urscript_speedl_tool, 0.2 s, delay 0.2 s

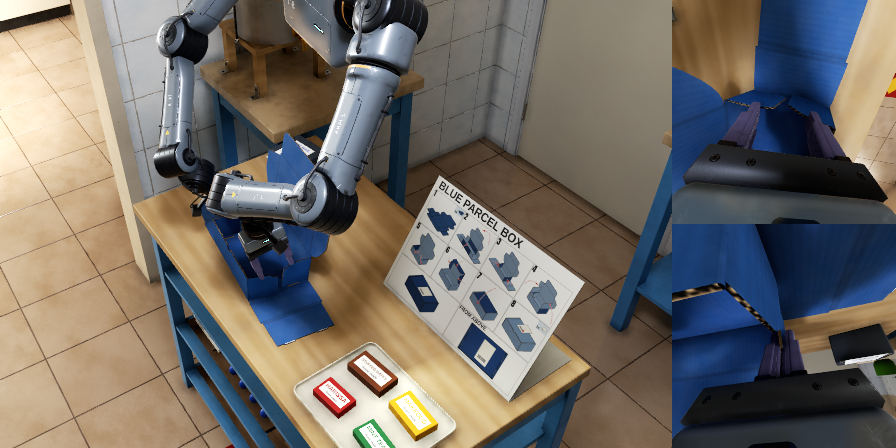R -209 1224 1471, 58 77 28, -44 0 90, 6. L -145 1191 1236, 20 98 10, -88 22 -42, 65. Base. Camera 1282, 0 65 76, 100 0 0

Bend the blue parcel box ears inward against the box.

speedl(in_tool([0.006, -0.001, -0.002, 0.03, -0.05, -0.01]), a=5) # right
rq_move(255) # right
speedl(in_tool([-0.001, -0.002, 0.023, -0.40, 0.01, -0.01]), a=5) # left
rq_move(76) # left
set_base([0.000, 0.000, 0.00])
